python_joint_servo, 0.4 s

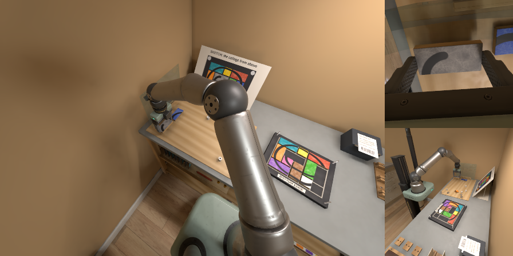R joints -49 51 27 78 -25 57 -9, 310 562 60, 0 0 -100, 100 -2 0, 89. Torso joints 510. Base. Camera -7 188 690, 49 30 -82, 53 -85 0
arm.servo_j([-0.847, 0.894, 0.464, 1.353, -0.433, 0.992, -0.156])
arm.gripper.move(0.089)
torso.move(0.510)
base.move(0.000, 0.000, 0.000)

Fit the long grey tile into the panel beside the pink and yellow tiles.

arm.servo_j([-0.714, 0.714, 0.434, 1.615, -0.361, 0.895, -0.048])
arm.gripper.move(0.077)
